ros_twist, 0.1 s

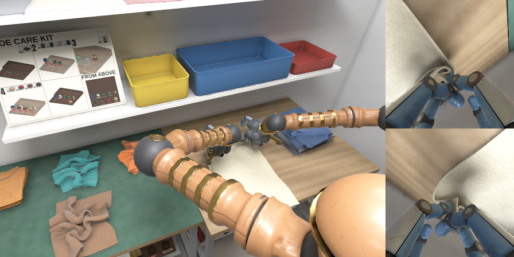R 833 -106 64, 62 -1 -79, 1 100 0, 2, tips 0 -7 176, -21 0 142, -1 14 177, -72 0 179. L 835 101 64, 62 -1 -78, 1 100 0, 1, tips 0 6 176, -21 0 142, 0 -15 177, -72 0 179. Base. Camera 25 507 920, 72 -27 -64, -35 -94 1

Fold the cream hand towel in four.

right_twist: {linear: {x: 0.071, y: -0.004, z: -0.014}, angular: {x: 0.00, y: 0.00, z: 0.00}}
right_gripper: {position: 0.000}
right_thumb: {thumb_x: 0.000, thumb_y: 0.000, thumb_z: 0.000}
right_index: {index_x: 0.000, index_y: 0.000, index_z: 0.000}
right_middle: {middle_x: 0.000, middle_y: 0.000, middle_z: 0.000}
right_ring: {ring_x: 0.000, ring_y: 0.000, ring_z: 0.000}
left_twist: {linear: {x: 0.071, y: 0.001, z: -0.013}, angular: {x: 0.02, y: -0.04, z: 0.00}}
left_gripper: {position: 0.000}
left_thumb: {thumb_x: 0.000, thumb_y: 0.000, thumb_z: 0.000}
left_index: {index_x: 0.000, index_y: 0.000, index_z: 0.000}
left_middle: {middle_x: 0.000, middle_y: 0.000, middle_z: 0.000}
left_ring: {ring_x: 0.000, ring_y: 0.000, ring_z: 0.000}
cmd_vel: {linear: {x: 0.000, y: 0.000}, angular: {z: 0.00}}
